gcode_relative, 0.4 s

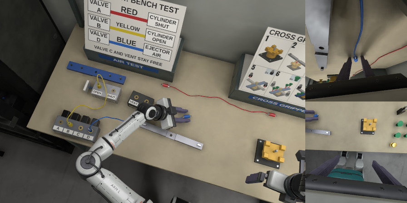R 301 -46 1118, 0 0 -100, 0 -100 0, 128. L 511 295 867, 39 -59 -70, 83 55 0, 36. Base. Camera 130 309 2024, 31 13 -94, 39 -92 1

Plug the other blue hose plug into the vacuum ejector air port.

T2 G91 G1 X0.0 Y0.0 Z0.0 A0.0 B0.0 C0.0 S0.0
